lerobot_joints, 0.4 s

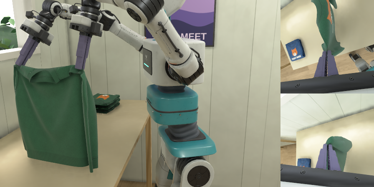R joints 126 8 -110 58 -67 66 -93, 658 -9 1235, 52 22 -82, -48 -72 -50, 5. L joints 141 33 -103 101 119 -97 30, 416 153 1237, 25 10 -96, -54 -81 -22, 4. Torso joints 398. Base. Camera 357 1138 1379, -15 -96 -25, -99 16 -2
{"right_j1.pos": 125.7, "right_j2.pos": 8.1, "right_j3.pos": -110.5, "right_j4.pos": 58.0, "right_j5.pos": -67.1, "right_j6.pos": 66.0, "right_j7.pos": -93.1, "right_grip.pos": 4, "left_j1.pos": 141.1, "left_j2.pos": 32.8, "left_j3.pos": -102.8, "left_j4.pos": 101.4, "left_j5.pos": 119.0, "left_j6.pos": -97.4, "left_j7.pos": 30.1, "left_grip.pos": 3, "t1.pos": 398.2, "forward.pos": 0.0, "left.pos": 0.0, "turn_left.pos": 0.0}

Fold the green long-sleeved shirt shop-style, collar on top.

{"right_j1.pos": 124.6, "right_j2.pos": 9.4, "right_j3.pos": -110.2, "right_j4.pos": 59.1, "right_j5.pos": -66.6, "right_j6.pos": 60.7, "right_j7.pos": -97.9, "right_grip.pos": 5, "left_j1.pos": 142.4, "left_j2.pos": 29.5, "left_j3.pos": -103.2, "left_j4.pos": 101.5, "left_j5.pos": 119.8, "left_j6.pos": -97.3, "left_j7.pos": 38.1, "left_grip.pos": 1, "t1.pos": 397.7, "forward.pos": 0.0, "left.pos": -0.1, "turn_left.pos": 0.0}
